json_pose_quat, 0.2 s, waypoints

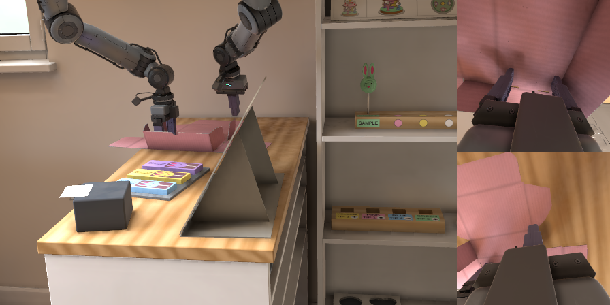R 555 -132 82, 27 -2 -96, -8 -100 0, 0. L 410 64 14, 0 -1 -100, -100 7 0, 80. Base. Camera -1436 -648 534, 93 25 -28, 25 -97 -5
{"right": {"position": [0.555, -0.132, 0.082], "rotation": [0.006, 0.990, -0.038, 0.138], "gripper": 0.000}, "left": {"position": [0.410, 0.064, 0.014], "rotation": [0.002, 0.683, -0.731, 0.003], "gripper": 0.080}, "base": [0.000, 0.000, 0.000]}

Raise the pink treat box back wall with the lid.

{"right": {"position": [0.550, -0.133, 0.062], "rotation": [0.007, 0.990, -0.038, 0.134]}, "left": {"position": [0.403, 0.067, 0.004], "rotation": [0.002, 0.683, -0.731, 0.001]}}
